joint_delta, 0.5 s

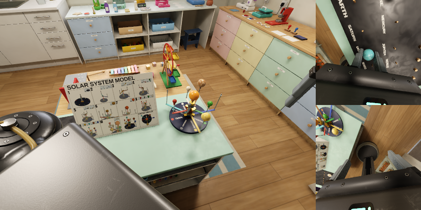R joints 156 10 -133 109 -41 52 -173, 441 -120 471, 0 0 -100, 0 -100 0, 110. L joints 77 141 -138 95 -33 6 -24, -168 648 39, -1 0 -100, 92 40 -1, 31. Torso joints 748. Base. Head 36 48. Camera 114 47 682, 54 39 -74, 59 -81 0

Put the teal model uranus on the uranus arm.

R500500500500500500500500 L473506523522496504510489 B500500500
